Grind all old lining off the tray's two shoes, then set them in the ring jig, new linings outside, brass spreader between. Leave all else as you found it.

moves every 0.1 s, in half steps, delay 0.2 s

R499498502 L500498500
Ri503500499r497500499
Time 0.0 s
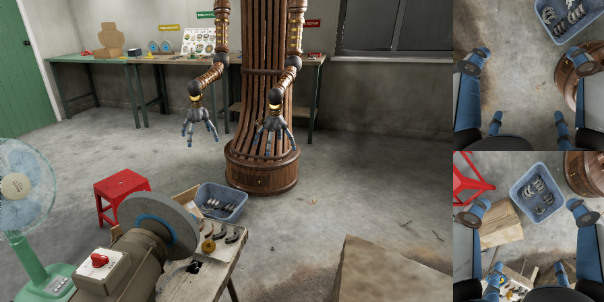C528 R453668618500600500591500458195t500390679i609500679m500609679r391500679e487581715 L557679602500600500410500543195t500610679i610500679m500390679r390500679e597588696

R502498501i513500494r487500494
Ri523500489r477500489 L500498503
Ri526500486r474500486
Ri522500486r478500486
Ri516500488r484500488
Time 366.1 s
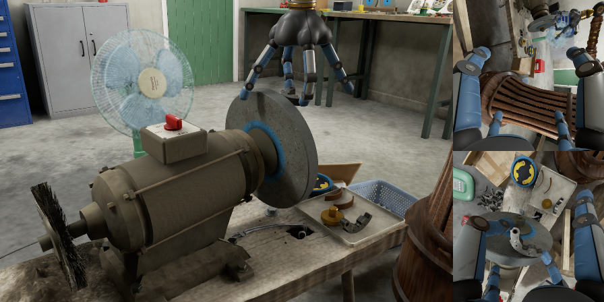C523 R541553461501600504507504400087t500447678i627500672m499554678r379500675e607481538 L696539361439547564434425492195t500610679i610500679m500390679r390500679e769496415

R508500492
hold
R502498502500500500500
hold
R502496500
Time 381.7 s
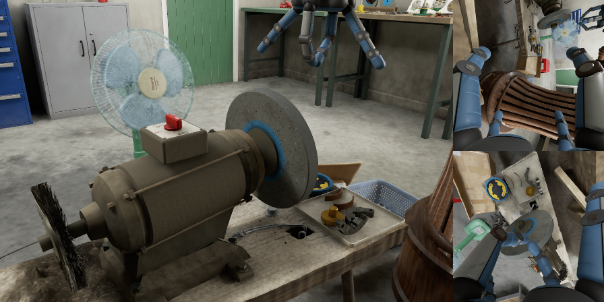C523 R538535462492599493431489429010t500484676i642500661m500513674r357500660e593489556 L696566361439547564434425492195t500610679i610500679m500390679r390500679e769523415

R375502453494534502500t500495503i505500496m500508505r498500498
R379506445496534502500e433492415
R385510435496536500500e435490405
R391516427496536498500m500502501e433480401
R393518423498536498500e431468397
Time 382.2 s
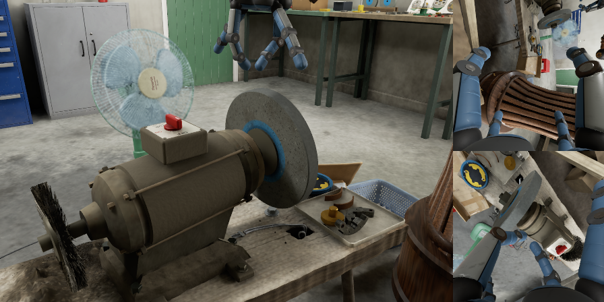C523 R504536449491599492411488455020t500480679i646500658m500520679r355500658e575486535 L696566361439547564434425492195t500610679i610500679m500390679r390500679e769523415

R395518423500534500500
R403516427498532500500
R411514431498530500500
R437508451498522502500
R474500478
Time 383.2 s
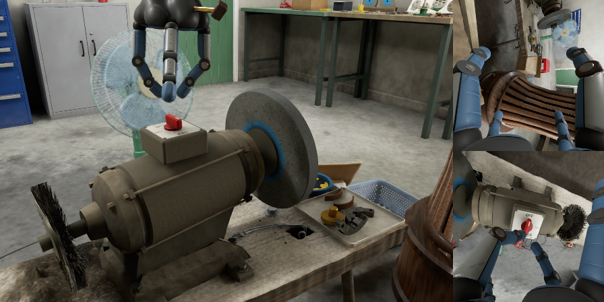C523 R473542426492600494401492489021t500480679i646500657m500520679r354500658e555472501 L696566361439547564434425492195t500610679i610500679m500390679r390500679e769524415

R502536502
R502540502500500502500
R504540500
R504538500
R502526502
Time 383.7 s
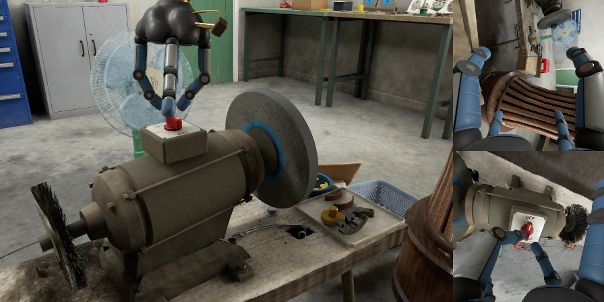C523 R473550426491599494401491489021t500480679i646500657m500520679r354500658e557475500 L696566361439547564434425492195t500610679i610500679m500390679r390500679e769523415

hold
hold
hold
hold
R502498500
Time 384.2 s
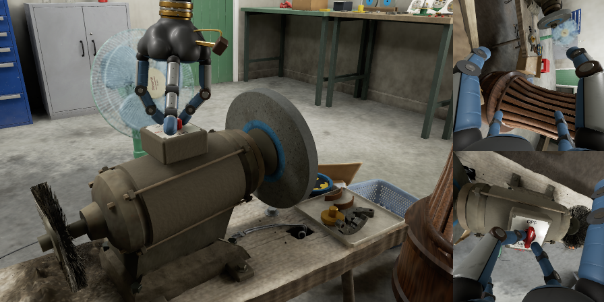C523 R473555426491599494401490489021t500480679i646500657m500520679r354500658e558476499 L696566361439547564434425492195t500610679i610500679m500390679r390500679e769523415

R504498500500508500500
R504498500498534498500
R504498500494560496500e496494494
R504496500492572496500
R502496502494576496500t500499500e496494494
R502498500494576494500
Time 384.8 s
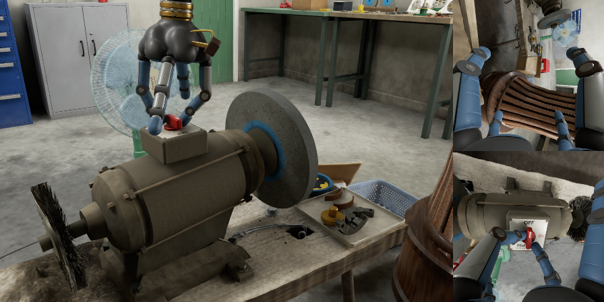C523 R473555426491599494404493528022t500479679i646500657m502521679r354500658e558476499 L696566361439547564434425492195t500610679i610500679m500390679r390500679e769523415

R502496498492574496500m495499499e494496492
R502496498492574496500m494499499
R500496500494576496500t500502500m494498499e496494494
R502498500494576496500t500502499
R502496502494574496500t500502499e496494496
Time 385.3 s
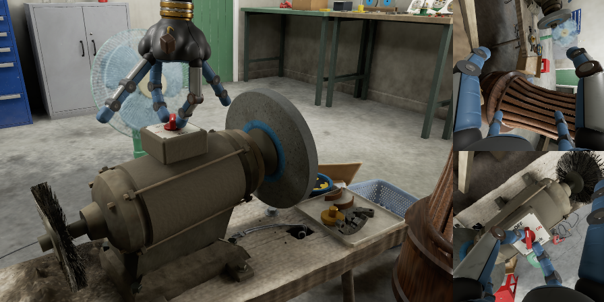C523 R473556426492599494440500580024t500478679i646500657m501522679r354500658e557475499 L696566361439547564434425492195t500610679i610500679m500390679r390500679e769523415

R502496502494574496500t500502499
R502494502494574496500m499498499e498496496
R502488500494564496500m501500500
R502476502494550498500m502500500
R502458502498528498500t500501500m502500501
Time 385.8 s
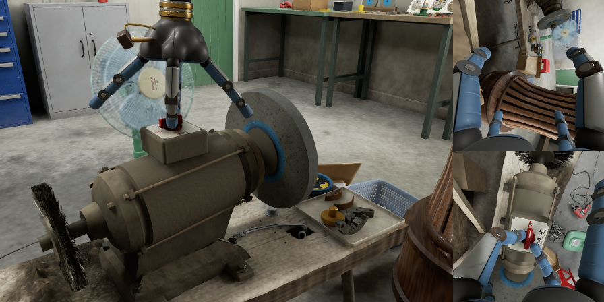C523 R473555426492599494505506600021t500479679i646500657m497520678r354500658e557475499 L696566361439547564434425492195t500610679i610500679m500390679r390500679e769523415

R502448502500510500500m501499500
R502462500
hold
Rt500499500
hold
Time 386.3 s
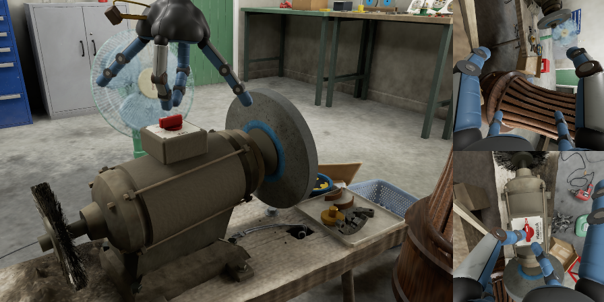C523 R473546426491599494524508597021t500480679i646500657m500521679r354500658e556473501 L696566361439547564434425492195t500610679i610500679m500390679r390500679e769523415

hold
hold
R504496502
hold
R504496500
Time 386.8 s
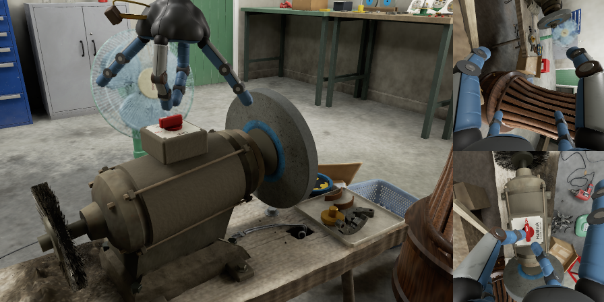C523 R473547426491599494523508597022t500479679i646500657m500521679r354500658e556473501 L696566361439547564434425492195t500610679i610500679m500390679r390500679e769523415

hold
hold
hold
hold
hold
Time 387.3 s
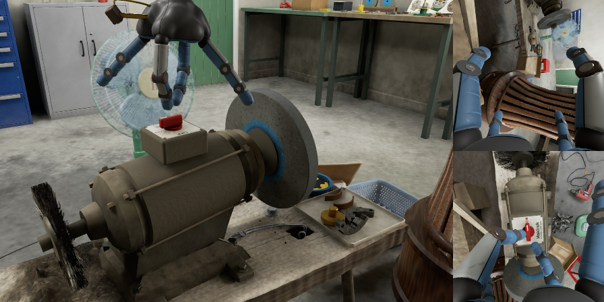C523 R473547426491599494523508597022t500479679i646500657m500521679r354500658e556474501 L696566361439547564434425492195t500610679i610500679m500390679r390500679e769523415

hold
hold
hold
R508496506500496500500
R536488528500486502500t500496500m500504500
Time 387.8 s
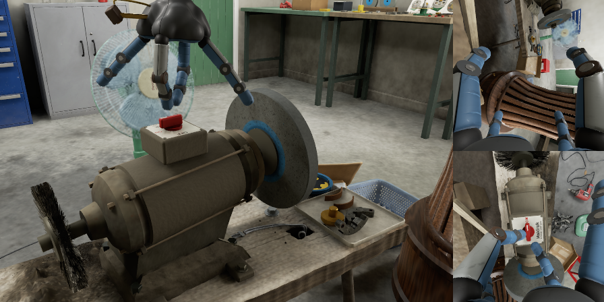C523 R473547426491599494523508597022t500479679i646500657m500521679r354500658e556474501 L696566361439547564434425492195t500610679i610500679m500390679r390500679e769523415

R567478551500474504500
R587472567500466504500t500497500
R599470573502460504500
R607470577502458504500
R609470579504458504500
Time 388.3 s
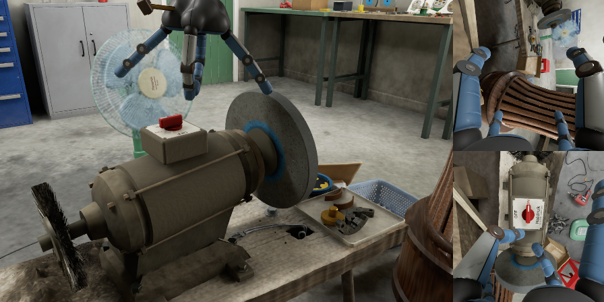C523 R488542437489599492503508600029t500475679i646500657m500524679r354500658e567482523 L696566361439547564434425492195t500610679i610500679m500390679r390500679e769523415

R609474579504456504500e565516599
R613478579504454502500e567508595
R617486575506452500500e571504589
R619498571508452500500e573500583
R621508565508450500500e573494581
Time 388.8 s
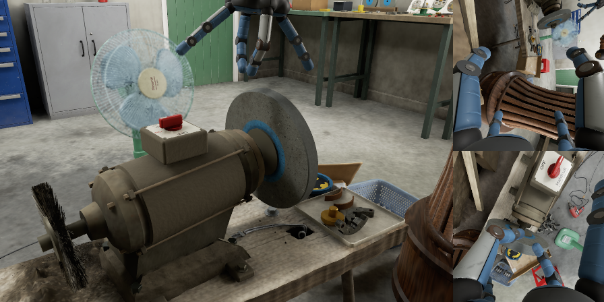C523 R517535458486598490462504592029t500475679i646500657m500524679r354500658e587488551 L696566361439547564434425492195t500610679i610500679m500390679r390500679e769523415

R623518559510450500500e571486579
R623526555510450498500e567476573
R621534549510448496500e569482561
R616544541510446496500e577498545
R614560527510444496500e580514527
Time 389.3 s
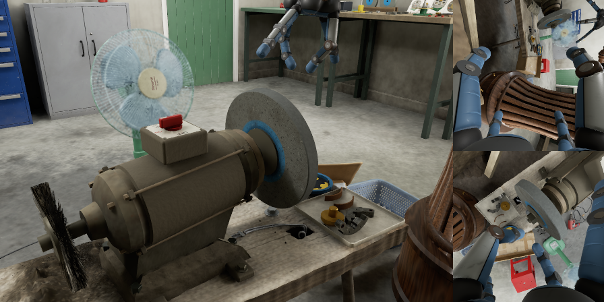C523 R549540473487599491424496565029t500475679i646500657m500524679r354500658e609485572 L696566361439547564434425492195t500610679i610500679m500390679r390500679e769523415

R610574511510440496500e562512515
R598588493510436496500e540520498
R582598475510434496500e502518486
R566604457508436496500e460512472
R555608449508438496500e438512461
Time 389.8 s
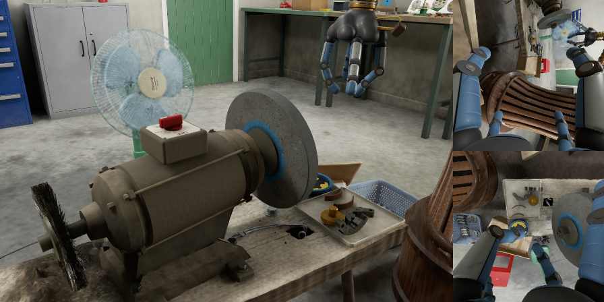C523 R577560476493600495401494513029t500475679i646500657m500525679r354500658e622488575 L696566361439547564434425492195t500610679i610500679m500390679r390500679e769523415

R549610445506440496500e433520447
R549608445504440496500e437524439
R549608445504440494500e441526431
R543590453502450496500e453524437
R524546476500474498500
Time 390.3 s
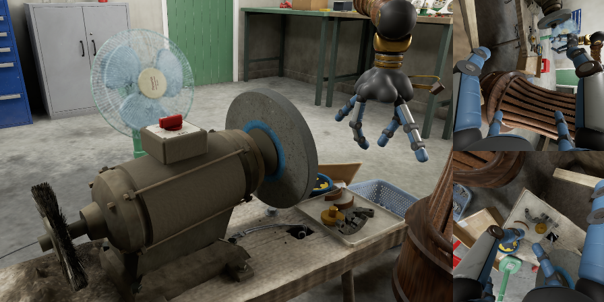C523 R593593461499600500413499450029t500475679i646500657m500525679r354500658e605494560 L696566361439547564434425492195t500610679i610500679m500390679r390500679e769523415

R508510496
hold
R500496502
R500498500500500500500
R500498500
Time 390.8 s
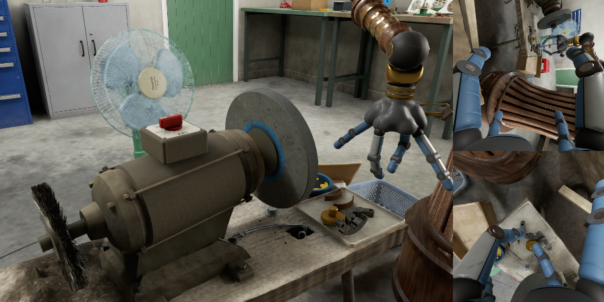C523 R596599458500600500420500440029t500475679i646500657m500525679r354500658e602495556 L696566361439547564434425492195t500610679i610500679m500390679r390500679e769523415

hold
hold
hold
hold
hold
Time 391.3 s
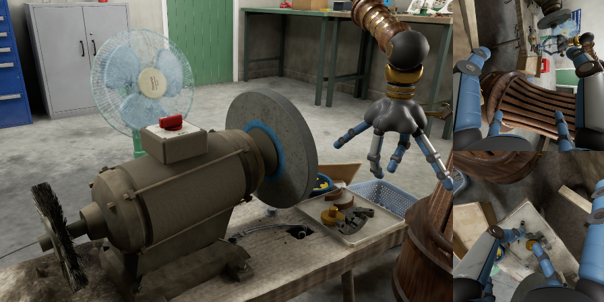C523 R596599457500600500420500440029t500475679i646500657m500525679r354500658e602495556 L696566361439547564434425492195t500610679i610500679m500390679r390500679e769523415

hold
hold
hold
hold
hold
